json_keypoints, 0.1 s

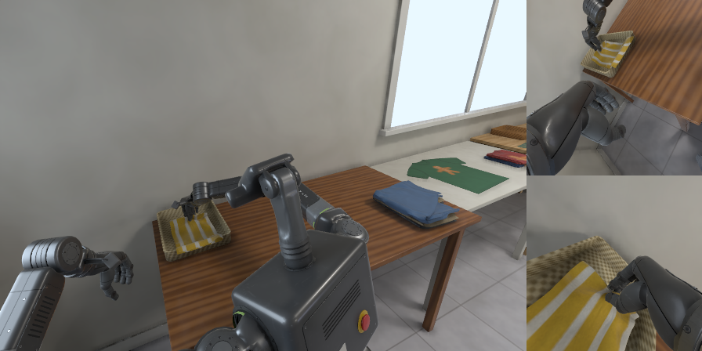R 768 -112 60, 21 -2 -98, 97 -10 21, 0, tips 16 36 124, 21 51 126, 4 51 126, -13 47 122, -28 49 110. L 454 267 173, 0 0 -100, -60 80 0, 34, tips 15 -22 124, 21 -71 125, 4 -71 125, -13 -72 122, -27 -74 109. Base. Camera -180 367 701, 64 -65 -41, -73 -69 -5
{"right": {"points": [743.5, -109.2, 177.5, 758.4, -110.6, 58.0, 777.9, -112.5, 62.1], "thumb": [15.9, 36.3, 124.2], "index": [21.4, 51.1, 125.8], "middle": [4.3, 51.1, 126.4], "ring": [-12.6, 47.4, 121.5], "little": [-27.8, 48.8, 109.7]}, "left": {"points": [453.4, 267.8, 292.5, 437.2, 289.2, 172.5, 469.9, 245.8, 172.6], "thumb": [15.2, -21.9, 124.2], "index": [20.8, -71.4, 125.3], "middle": [4.4, -71.1, 124.9], "ring": [-12.7, -72.1, 121.6], "little": [-27.4, -73.9, 109.4]}, "base": [0.0, 0.0, 0.000]}

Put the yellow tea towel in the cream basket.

{"right": {"points": [747.3, -110.2, 166.7, 761.7, -111.6, 47.2, 781.1, -113.9, 51.2], "thumb": [21.0, 79.8, 99.2], "index": [18.2, 25.4, 112.5], "middle": [5.0, 36.6, 117.9], "ring": [-12.4, 46.8, 122.1], "little": [-27.8, 49.2, 109.6]}, "left": {"points": [453.3, 267.6, 292.6, 437.1, 289.0, 172.6, 469.7, 245.7, 172.7], "thumb": [15.0, -21.5, 124.0], "index": [20.8, -71.3, 125.3], "middle": [4.4, -71.0, 124.9], "ring": [-12.6, -72.1, 122.0], "little": [-27.7, -73.5, 109.0]}, "base": [-0.1, -0.2, 0.000]}
